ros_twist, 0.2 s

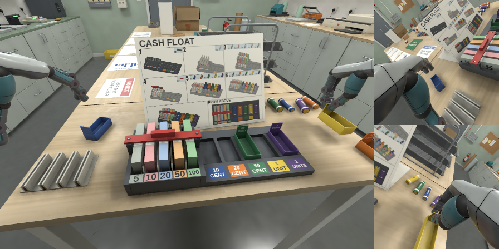R 669 -532 86, 1 2 -100, 100 -2 1, 0, tips 22 48 153, 30 66 155, 6 67 154. L 602 262 153, 0 0 -100, -87 50 0, 119, tips 21 30 142, 30 -146 143, 6 -147 144. Base. Head -7 39. Camera 267 -11 368, 78 -9 -62, -12 -99 0

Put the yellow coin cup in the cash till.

right_twist: {linear: {x: -0.052, y: 0.236, z: 0.091}, angular: {x: 0.10, y: -0.07, z: 0.03}}
right_gripper: {position: 0.000}
right_thumb: {thumb_x: 0.000, thumb_y: 0.000, thumb_z: 0.000}
right_index: {index_x: 0.000, index_y: 0.000, index_z: 0.000}
right_middle: {middle_x: 0.000, middle_y: 0.000, middle_z: 0.000}
left_twist: {linear: {x: 0.000, y: 0.000, z: 0.000}, angular: {x: 0.00, y: 0.00, z: 0.00}}
left_gripper: {position: 0.119}
left_thumb: {thumb_x: 0.000, thumb_y: 0.000, thumb_z: 0.000}
left_index: {index_x: 0.000, index_y: 0.000, index_z: 0.000}
left_middle: {middle_x: 0.000, middle_y: 0.000, middle_z: 0.000}
cmd_vel: {linear: {x: 0.000, y: 0.000}, angular: {z: 0.00}}
head: {pan: 0.00, tilt: 0.00}
